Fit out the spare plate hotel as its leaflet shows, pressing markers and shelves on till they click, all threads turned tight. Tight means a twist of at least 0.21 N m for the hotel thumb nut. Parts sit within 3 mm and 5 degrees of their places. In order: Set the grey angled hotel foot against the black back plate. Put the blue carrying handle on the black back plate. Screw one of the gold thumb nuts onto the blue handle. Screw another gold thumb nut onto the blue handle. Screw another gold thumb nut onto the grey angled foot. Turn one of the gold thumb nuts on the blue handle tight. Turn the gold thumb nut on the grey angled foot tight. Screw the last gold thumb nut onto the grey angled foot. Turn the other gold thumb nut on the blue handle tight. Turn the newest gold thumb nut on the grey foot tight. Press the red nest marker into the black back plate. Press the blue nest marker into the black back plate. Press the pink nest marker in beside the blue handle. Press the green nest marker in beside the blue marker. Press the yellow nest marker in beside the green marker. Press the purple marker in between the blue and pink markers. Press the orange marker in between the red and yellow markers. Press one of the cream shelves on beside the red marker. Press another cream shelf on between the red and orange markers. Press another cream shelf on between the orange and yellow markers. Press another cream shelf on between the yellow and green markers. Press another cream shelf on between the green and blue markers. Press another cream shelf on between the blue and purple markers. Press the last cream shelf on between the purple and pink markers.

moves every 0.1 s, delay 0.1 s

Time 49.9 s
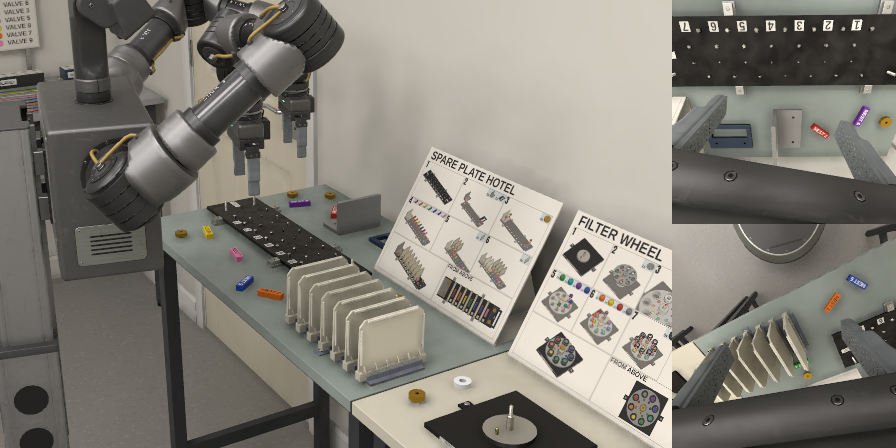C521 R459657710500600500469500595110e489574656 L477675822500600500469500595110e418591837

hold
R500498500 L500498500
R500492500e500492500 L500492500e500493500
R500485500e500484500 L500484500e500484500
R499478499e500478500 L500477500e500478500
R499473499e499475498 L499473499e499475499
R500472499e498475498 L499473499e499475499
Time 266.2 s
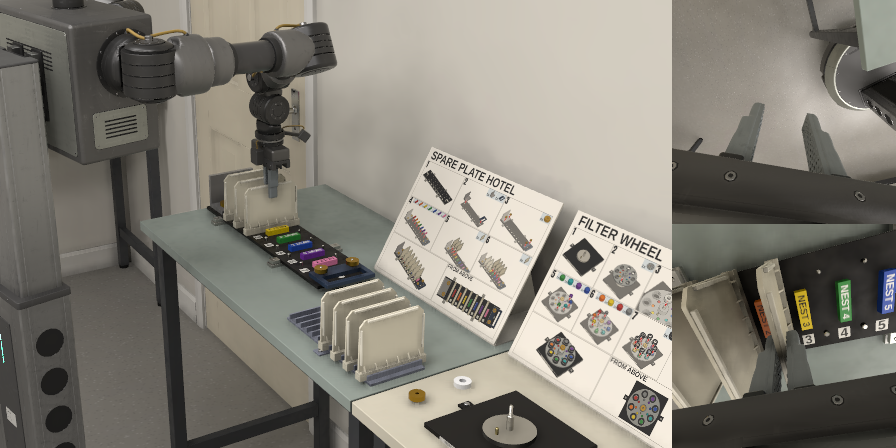C521 R462707830499600501552502415007e488608782 L368686895500600500498500400040e314593910

R500497500
hold
hold
R500499500
R500500500500500500523
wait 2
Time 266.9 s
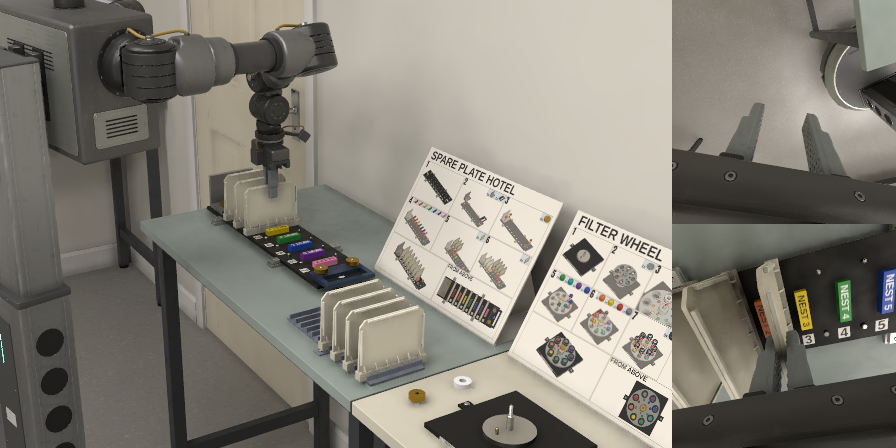C521 R462707830499600501552501415007e488609782 L368686895500600500498500400040e314593910

R500501500
hold
hold
R500497499
R500486499
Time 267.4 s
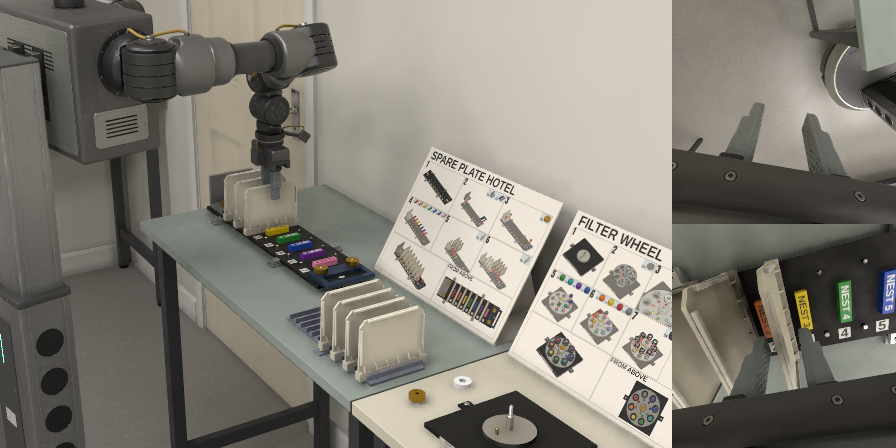C521 R462707830499600501552501415030e488608782 L368686895500600500498500400040e314593910

R501473499
R502457494
R505448485e510460484
R511455467
R517472450
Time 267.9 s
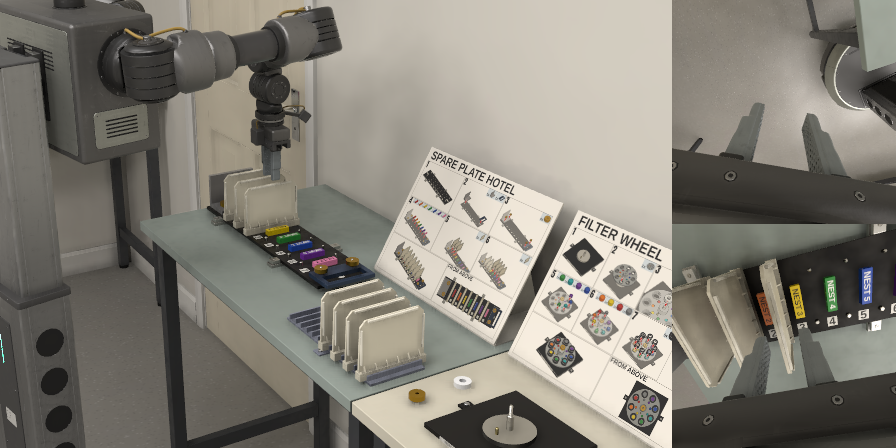C521 R463689827500600502552502415030e492594775 L368686895500600500498500400040e314593910

R522489438
R523501434
R523507434
R522508434499500500500e522503438
R521508434e516502438
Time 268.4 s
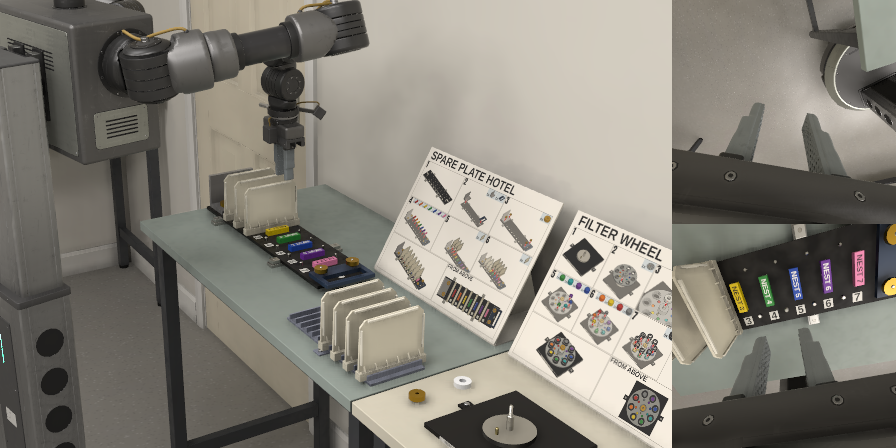C521 R474686797500600502552502415030e507593746 L368686895500600500498500400040e314593910

R521508434
R522508434499500500500
R522507435
R522508435
R522508435e490508424
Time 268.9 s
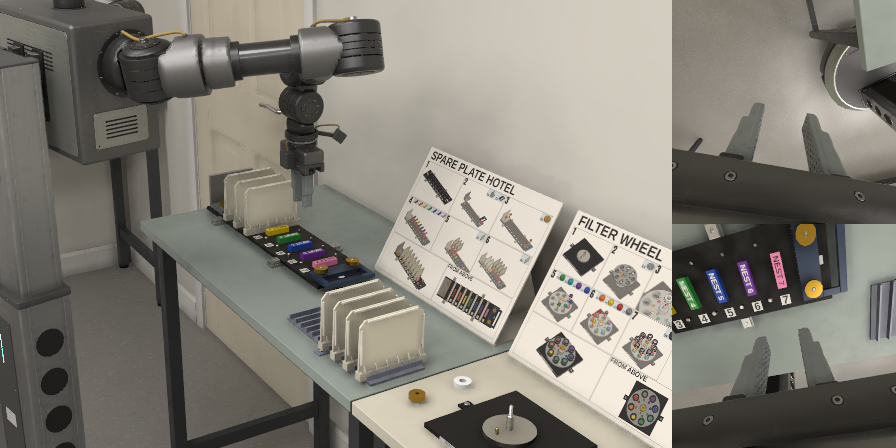C521 R485690764500600501552501415030e510596710 L368686895500600500498500400040e314593910

R521507435499500500500
R521507435
R522507435
R522508435
R522507436
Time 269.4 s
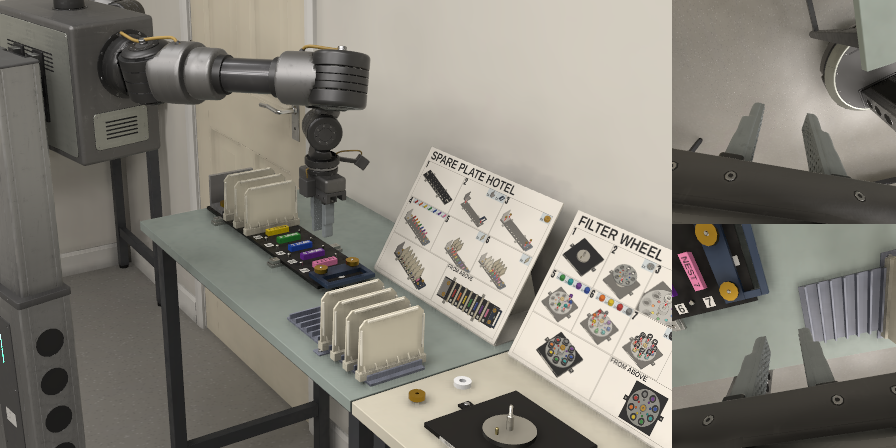C521 R497694732500600501552501415030e498603672 L368686895500600500498500400040e314593910

R522507435
R521507437
R520507440
R517506451
R513504463
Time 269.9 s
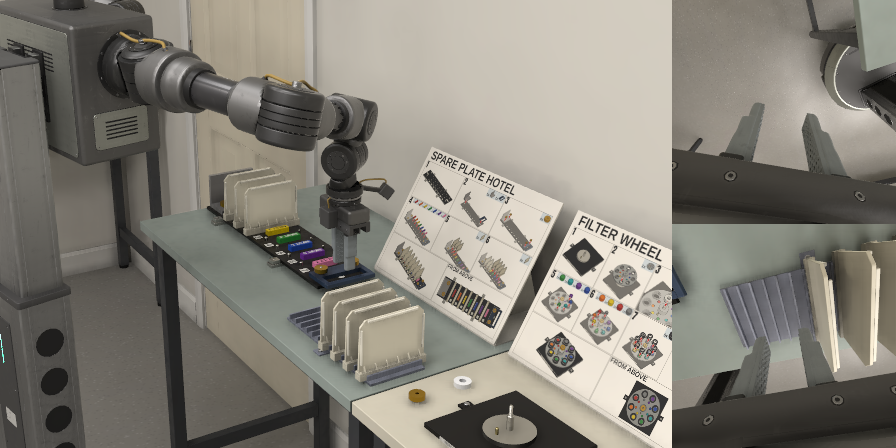C521 R507697700500600501552501415030e479609649 L368686895500600500498500400040e314593910

R508502480
hold
hold
hold
R500500500499500500500
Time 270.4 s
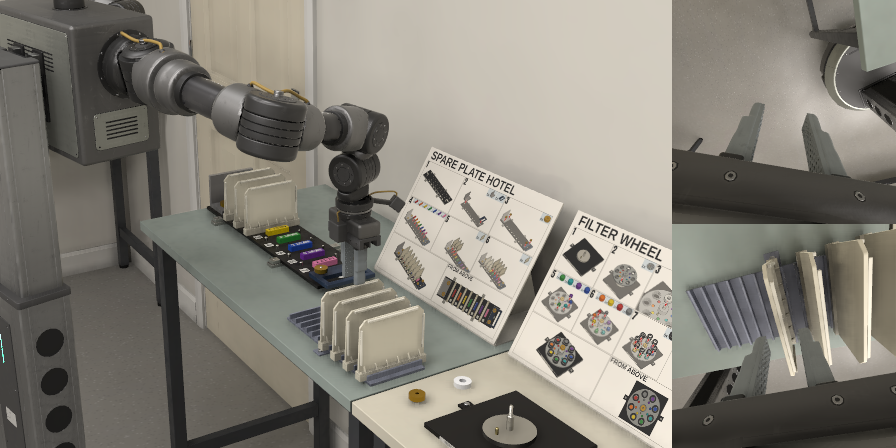C521 R510698693500600501552501415030e477610647 L368686895500600500498500400040e314593910

R500500500
hold
R500506500
R499518500
R499526500500499500500
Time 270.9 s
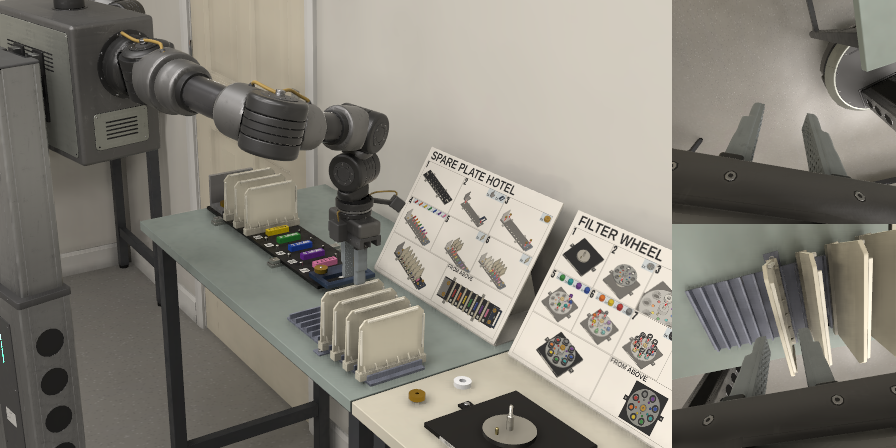C521 R510699693500600500552500415030e477610647 L368686895500600500498500400040e314593910

R500526500
R501518500500500499470
R500509500
hold
hold
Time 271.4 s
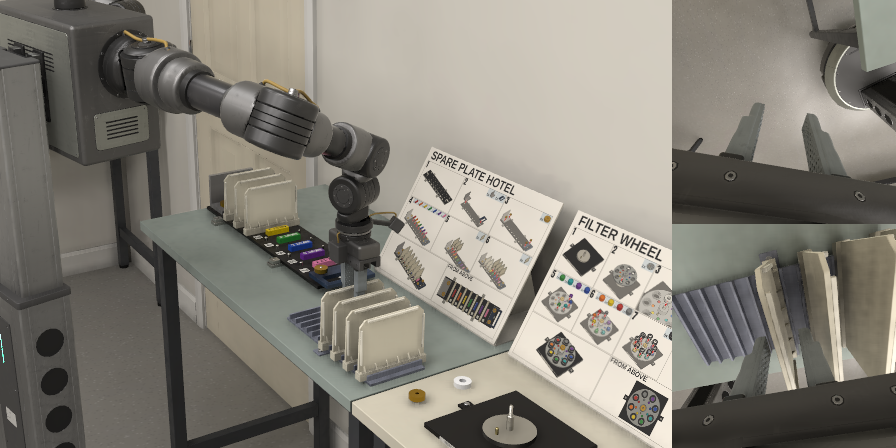C521 R510709693500600500553500415029e480610650 L368686895500600500498500400040e314593910

hold
hold
hold
hold
hold
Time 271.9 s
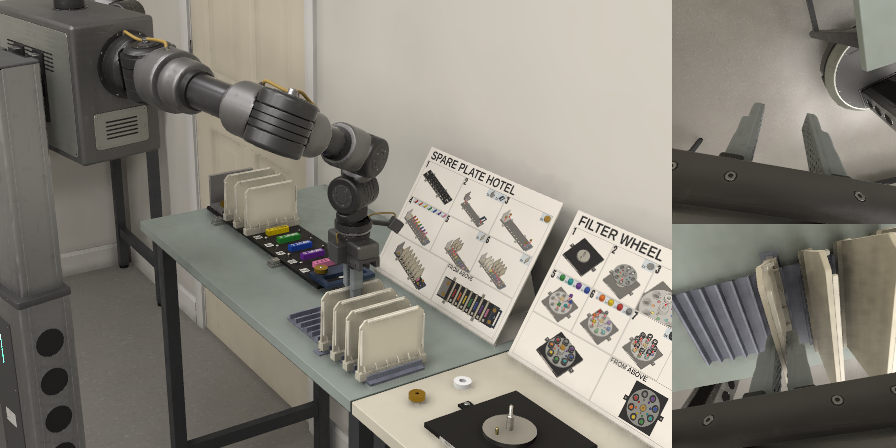C521 R510709693500600500553500415007e480610650 L368686895500600500498500400040e314593910

R500487501
R498475506
R493468522
R487470540
R484479555
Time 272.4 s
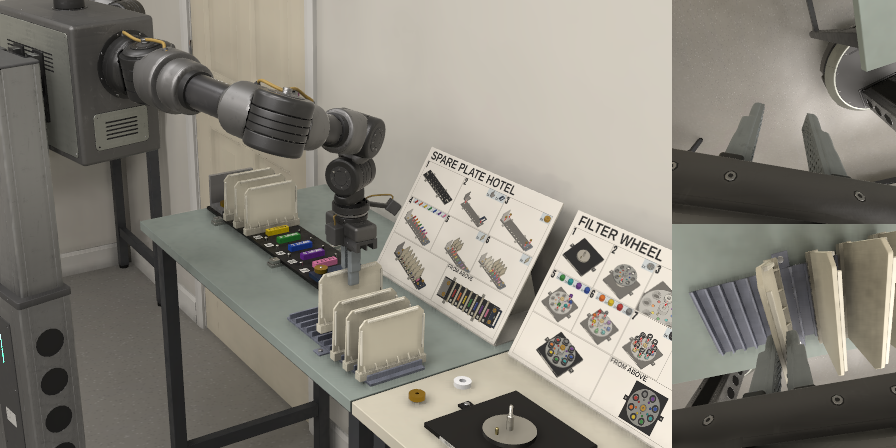C521 R507698701501600500553500415007e481608651 L368686895500600500498500400040e314593910

R481490562
R480497564e541489549
R480497565e541488557
R480497565e539489565
R479497565e535493568
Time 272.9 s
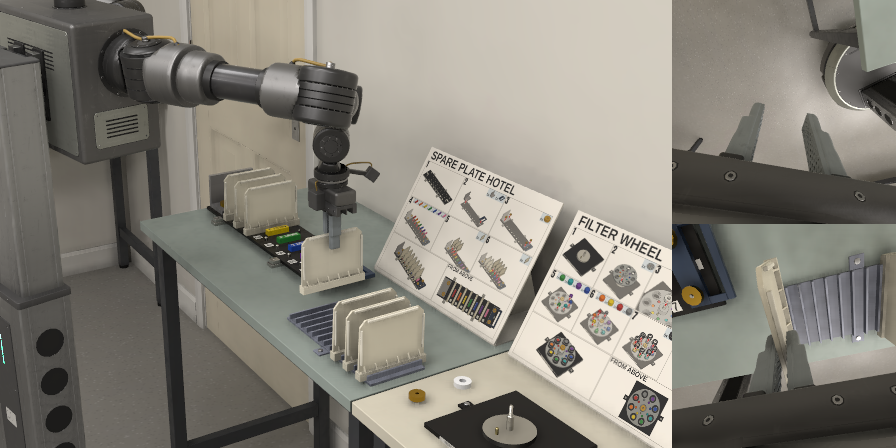C521 R497695732501600499553499415007e501603677 L368686895500600500498500400040e314593910

R478497565501500501500e528494570
R479497565e522494572
R480498564e516497574
R480497565e510496576
R479498564e503498575
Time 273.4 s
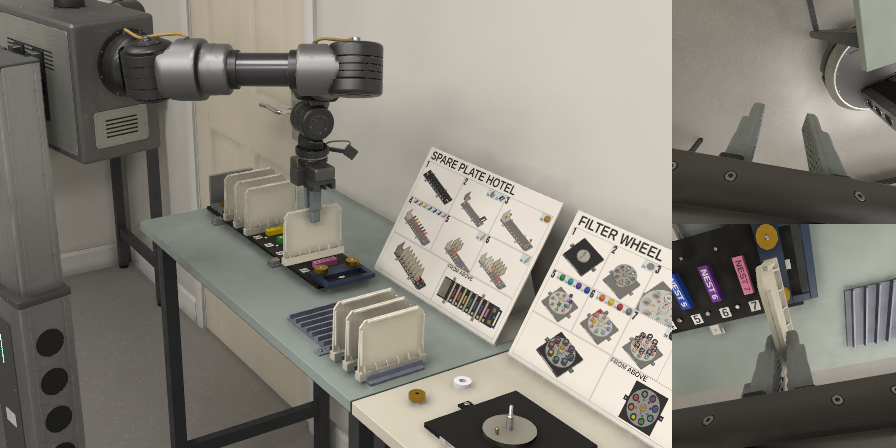C521 R488694761500600500553500415007e510601707 L368686895500600500498500400040e314593910

R479497564e498496572
R479497564e493493569
R480497564e487488568
R480498563e483491564
R480499563e478497562
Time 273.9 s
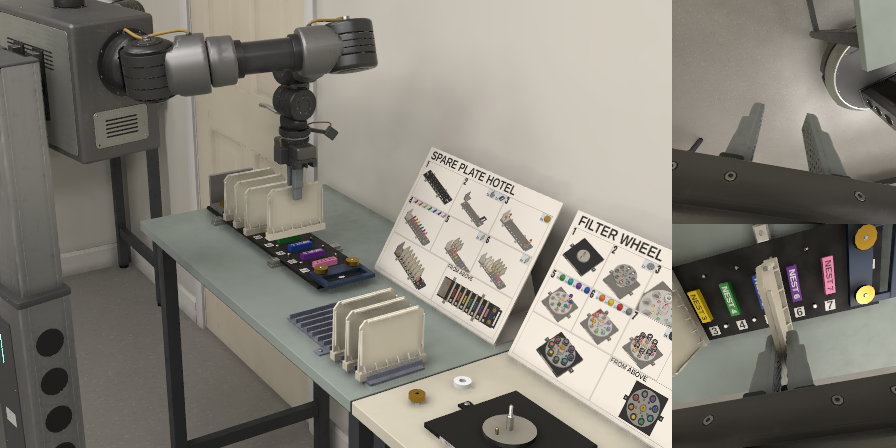C521 R476693797499600500553500415007e506598751 L368686895500600500498500400040e314593910

R481506560501500500500e478505554
R483515554
R489522534
R495523516
R500518502
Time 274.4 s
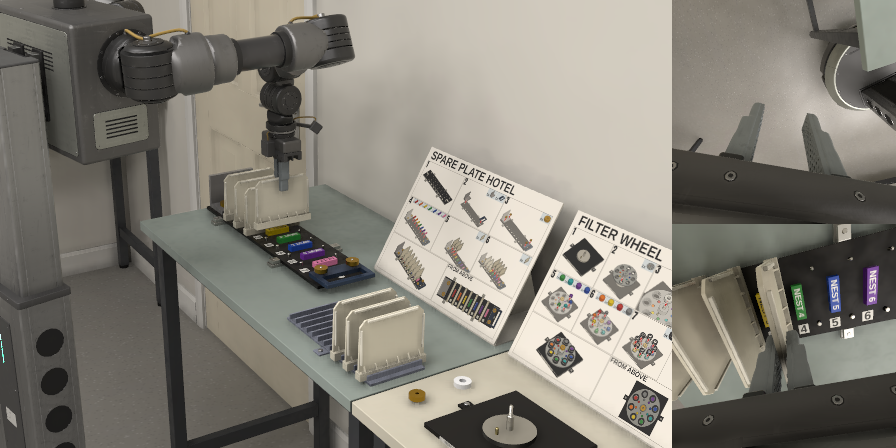C521 R469701819499600500553500415007e496604771 L368686896500600500498500400040e314593910

R501510499
R501504499
R500501500
hold
hold
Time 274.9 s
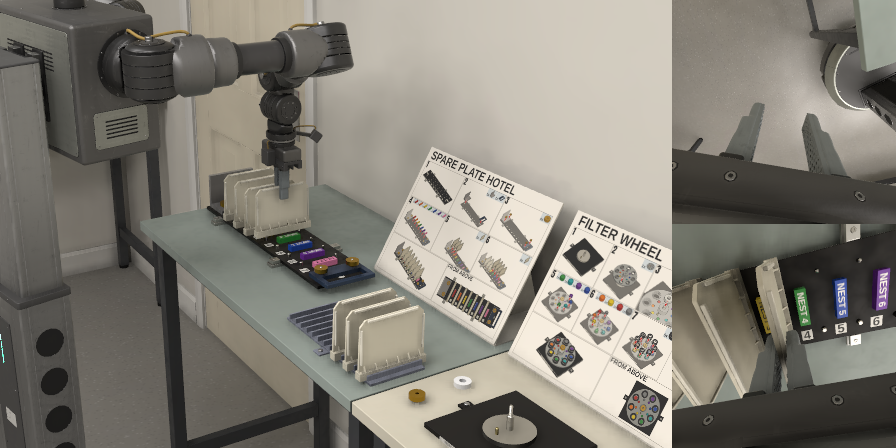C521 R469703819499600501553501415007e496606771 L368686895500600500498500400040e314593910

hold
hold
R500500499
R500502499501500500500
R500505499
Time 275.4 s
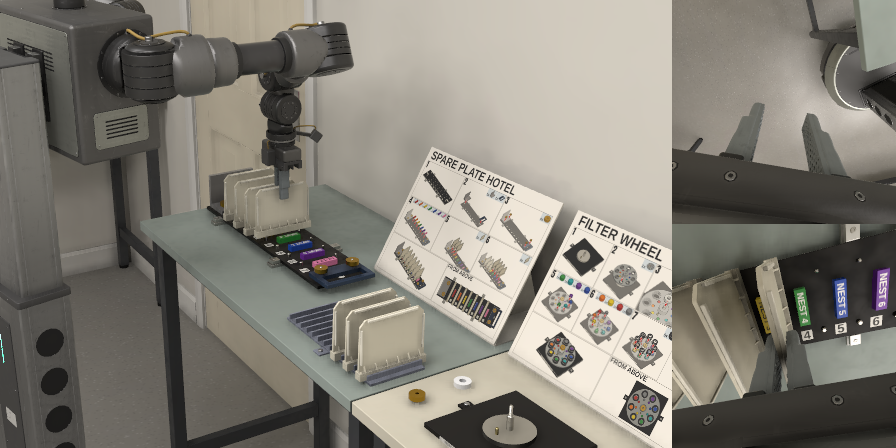C521 R469703819499600501553501415007e496606771 L368686895500600500498500400040e314593910

R500508499
R500510499
R500512499
R500512499
R500515499
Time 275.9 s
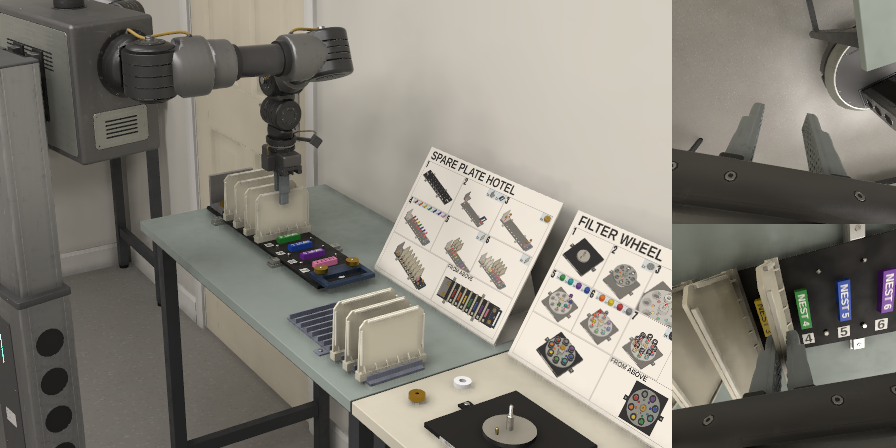C521 R469706818500600502553502415007e496609771 L367686895500600500498500400040e314593910

hold
hold
R500509499
R500503499499500500500
R500500499
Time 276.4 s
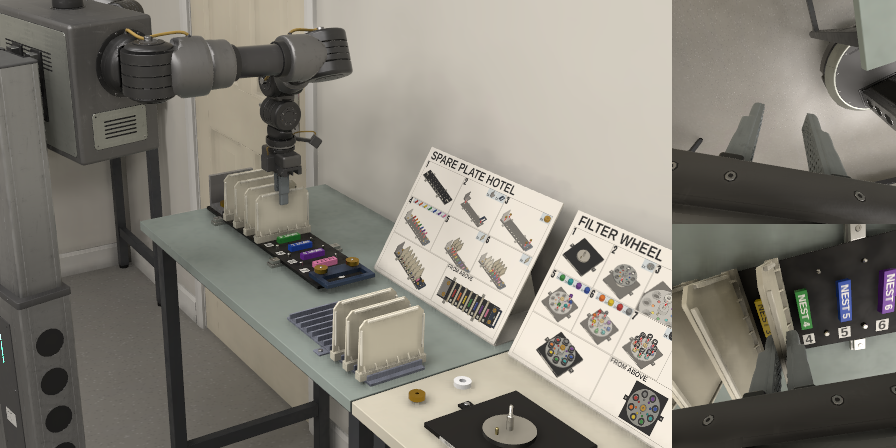C521 R469707818500600502553502415007e496609771 L367686895500600500498500400040e314593910

R500498499
R500497499
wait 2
R500499499
R500501499500500500523
hold
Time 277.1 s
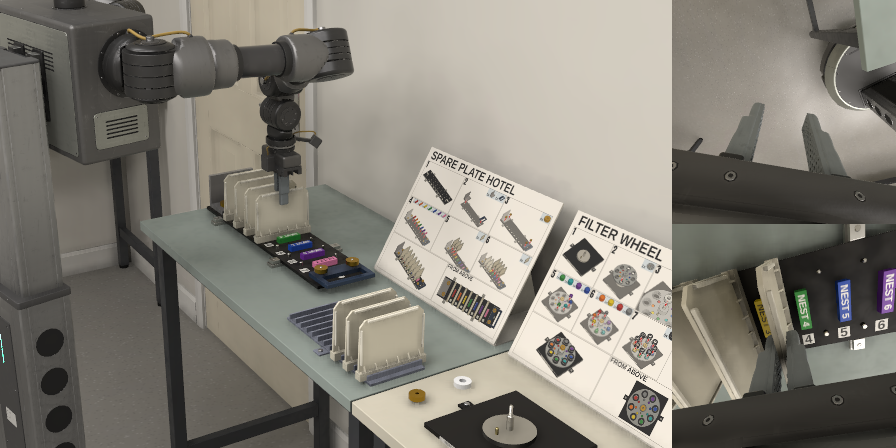C521 R469707818500600502553502415007e496609771 L368686895500600500498500400040e314593910

hold
hold
R500498500
R500487500
R500473499
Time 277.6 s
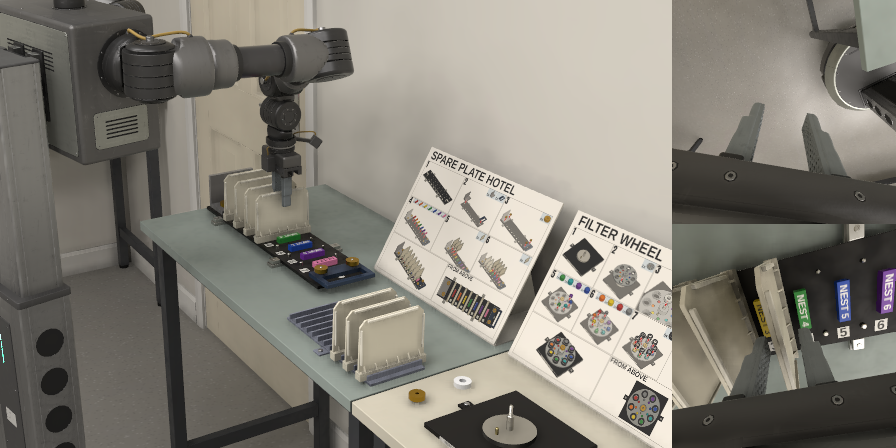C521 R469705818500600502553501415030e496608771 L368686895500600500498500400040e314593910

R501457494e504466492
R504449487
R510455469
R516471452
R521489440
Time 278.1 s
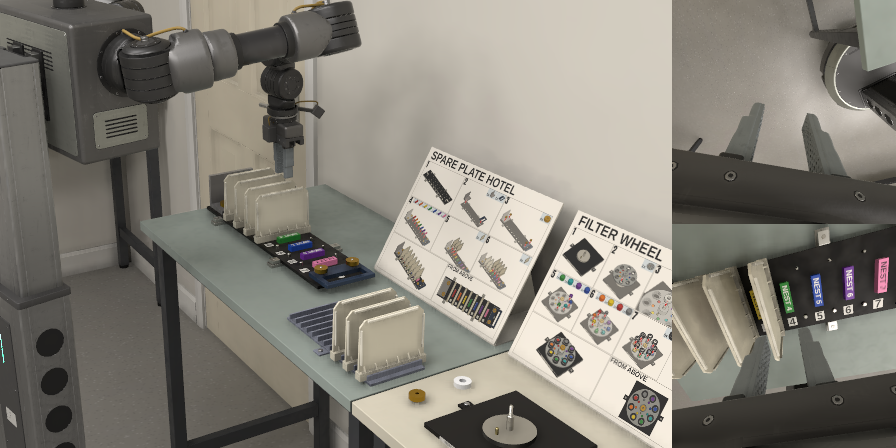C521 R472685807500600502553502415030e502592758 L367686895500600500498500400040e314593910

R522501436
R522507435e516503438
R521508436499500500500e512503436
R521508437
R521508436499500500500
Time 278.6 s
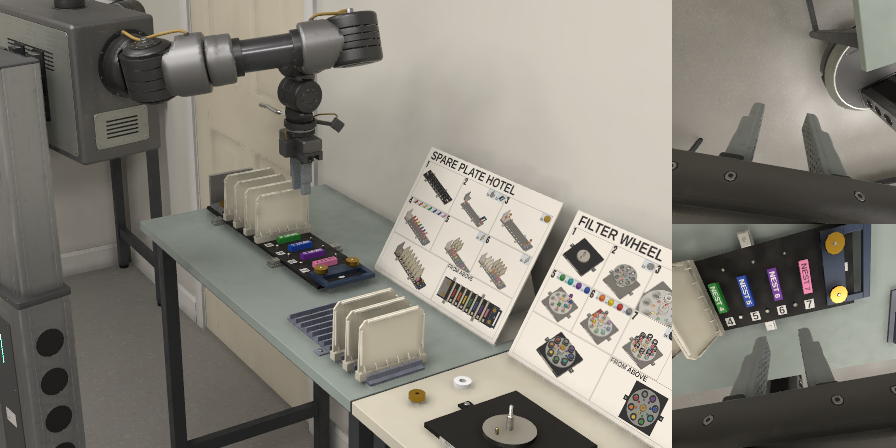C521 R484687776500600502553501415030e510594726 L368686895500600500498500400040e314593910

R521507435
R522508434499500500500
R521508435e486507426
R521508436
R521507437
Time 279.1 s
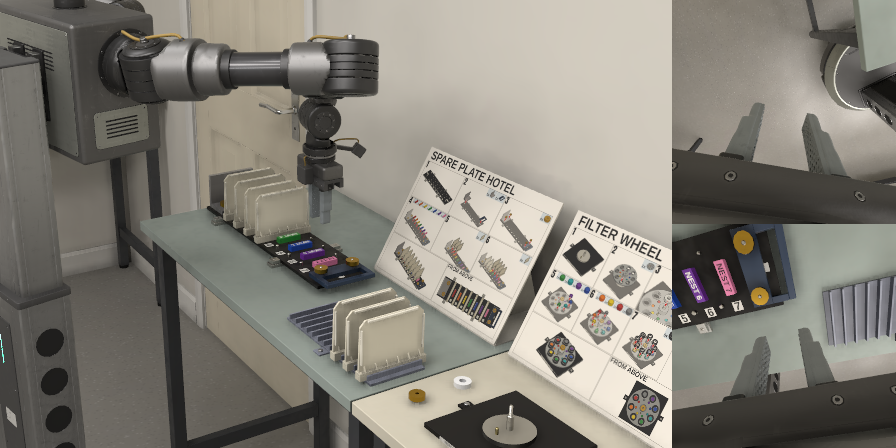C521 R495691744500600501553501415030e506598688 L368686895500600500498500400040e314593910

R521508437
R522507437
R521508436
R521508436499500500500
R521507437
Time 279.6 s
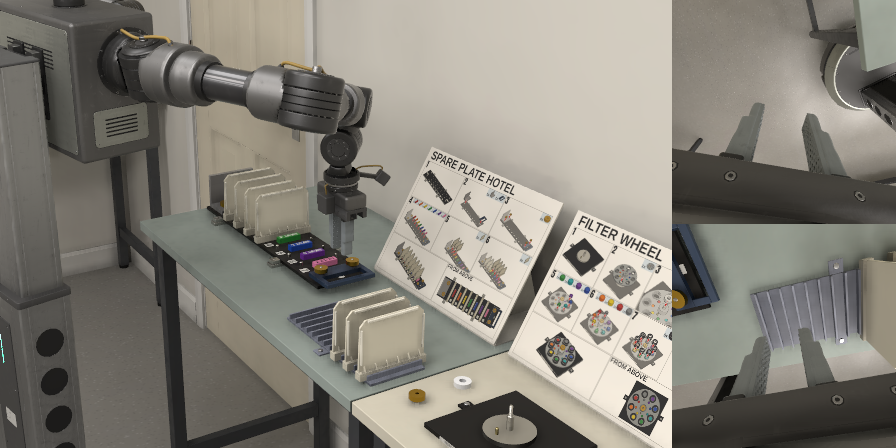C521 R506695712500600501553501415030e488605658 L368686895500600500498500400040e314593910

R521507439
R520507442
R516506451
R513504464
R508502481
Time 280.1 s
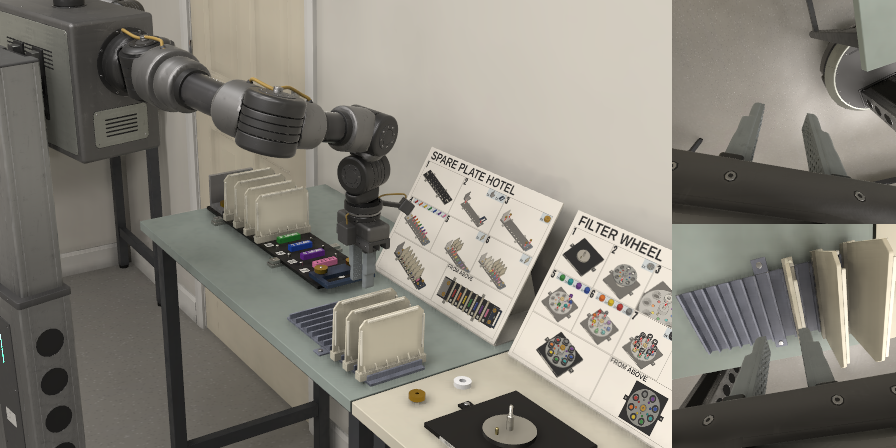C521 R515698685499600501553501415030e475609646 L368686895500600500498500400040e314593910

hold
hold
hold
hold
hold
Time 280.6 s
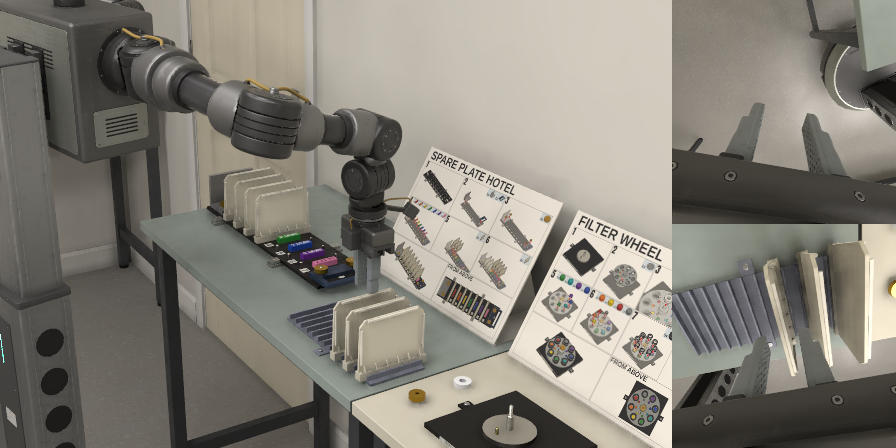C521 R516698684500600500553500415030e475609645 L368686895500600500498500400040e314593910

R499513500
R499524500
R499528500
R500522500500500499470
R500513500
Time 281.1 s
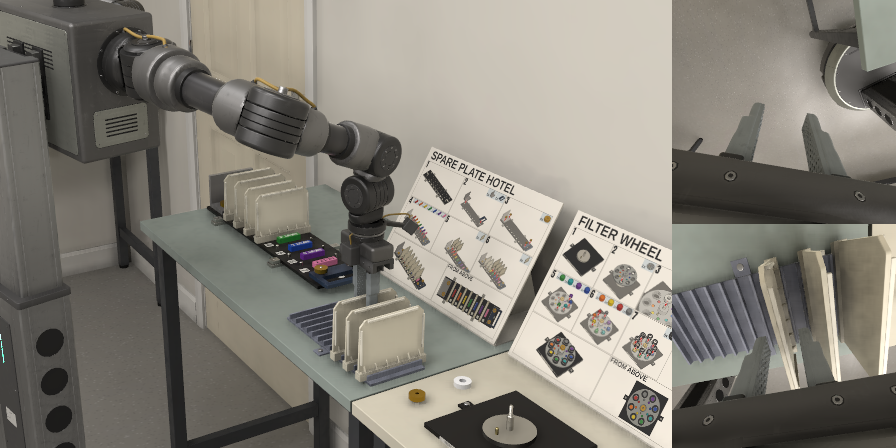C521 R516707684500600500553500415030e477608647 L368686895500600500498500400040e314593910

R500505500
R500501500500500500500
hold
hold
hold
hold
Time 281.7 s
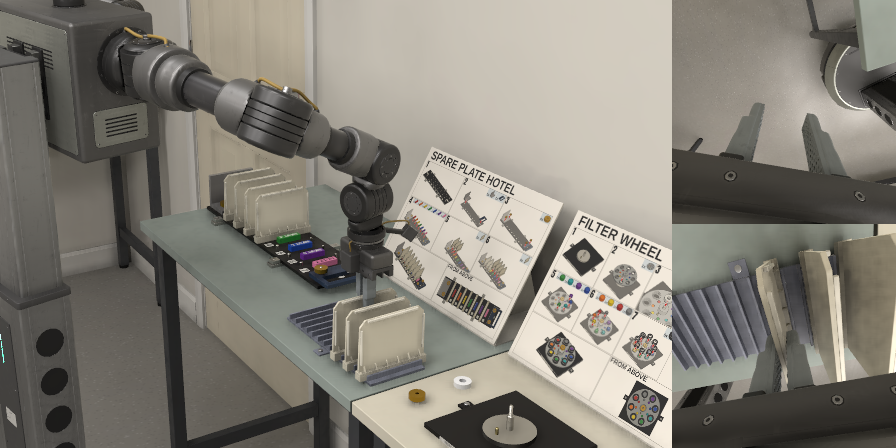C521 R516709684500600500553500415007e478608648 L368686895500600500498500400040e314593910

hold
R498489504
R496480511
R491477528
R486482544
R483487557
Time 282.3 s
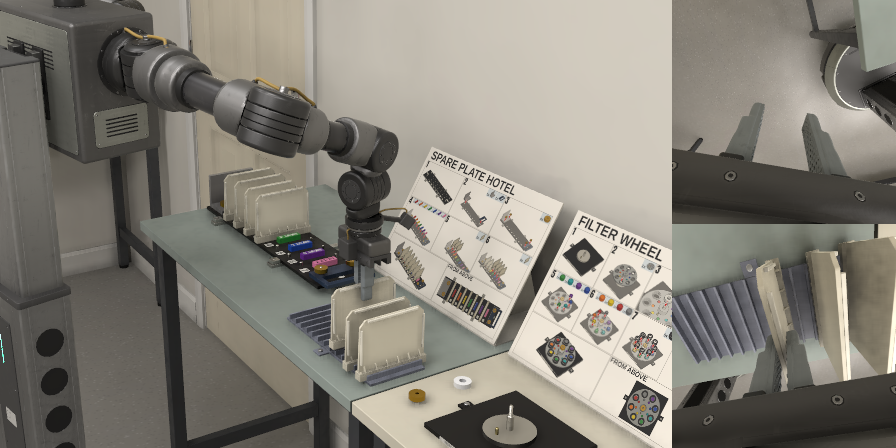C521 R513702691501600500553500415007e480608649 L368686895500600500498500400040e315593910

R482492562
R481495562
R481495562
R481495561
R481495561e534495555 Le499500500
